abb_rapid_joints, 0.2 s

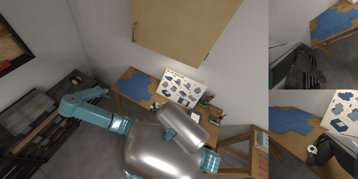R joints 30 0 -59 76 -2 -51 76, 461 111 -3, 1 46 -89, 100 -2 0, 17, tips 18 24 107, 18 67 108, 7 44 69. L joints 32 121 -64 122 78 -26 38, 285 525 192, -17 -4 -98, -95 -26 17, 96, tips 15 12 123, 21 -106 124, 4 -106 125. Torso joints 374. Base. Camera -151 118 1149, 54 18 -82, 37 -93 4
T_ROB_R: MoveAbsJ [30.4,0.0,-59.3,76.4,-1.9,-51.3,75.6], vmax, fine, tool0;
T_ROB_R: g_MoveTo 16.8;
T_ROB_R: Set_thumb [18.3,23.9,106.7];
T_ROB_R: Set_index [18.0,67.3,107.9];
T_ROB_R: Set_middle [6.6,44.0,69.0];
T_ROB_L: MoveAbsJ [32.2,121.2,-63.8,122.4,78.5,-25.8,37.7], vmax, fine, tool0;
T_ROB_L: g_MoveTo 96.0;
T_ROB_L: Set_thumb [15.2,12.0,123.1];
T_ROB_L: Set_index [21.2,-105.7,124.2];
T_ROB_L: Set_middle [4.1,-106.2,125.3];
Set_torso [373.6];
Set_base [0.0,0.0,0.0];

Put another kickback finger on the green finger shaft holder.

T_ROB_R: MoveAbsJ [30.3,-0.1,-59.3,76.1,-2.1,-51.2,75.7], vmax, fine, tool0;
T_ROB_R: g_MoveTo 1.8;
T_ROB_R: Set_thumb [18.5,38.4,101.3];
T_ROB_R: Set_index [20.3,52.2,101.2];
T_ROB_R: Set_middle [6.6,44.0,66.9];
T_ROB_L: MoveAbsJ [32.2,121.1,-63.7,122.3,78.6,-25.8,37.6], vmax, fine, tool0;
Set_base [0.0,0.2,0.0];
